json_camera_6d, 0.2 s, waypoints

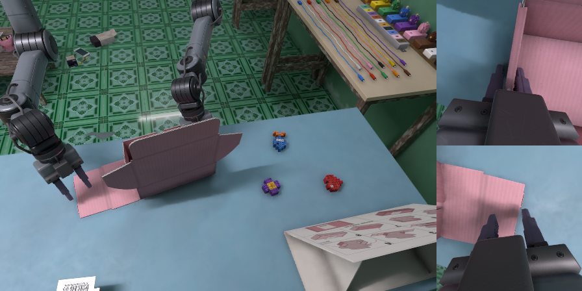R -387 118 770, 18 77 62, -70 54 -47, 44. L -40 14 898, 25 83 51, -91 38 -17, 23. Base. Camera 748, 6 -61 -79
{"right": {"position": [-0.387, 0.118, 0.770], "rotation": [0.691, 0.347, -0.634, -0.700, 0.541, -0.466], "gripper": 0.044}, "left": {"position": [-0.040, 0.014, 0.898], "rotation": [0.329, 0.419, -0.846, -0.911, 0.378, -0.167], "gripper": 0.023}, "base": [0.000, 0.000, 0.000]}

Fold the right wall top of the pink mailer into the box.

{"right": {"position": [-0.391, 0.126, 0.782], "rotation": [0.569, 0.394, -0.722, -0.802, 0.461, -0.381], "gripper": 0.044}, "left": {"position": [-0.043, 0.020, 0.912], "rotation": [0.325, 0.401, -0.857, -0.902, 0.403, -0.154], "gripper": 0.022}, "base": [0.000, 0.000, 0.000]}
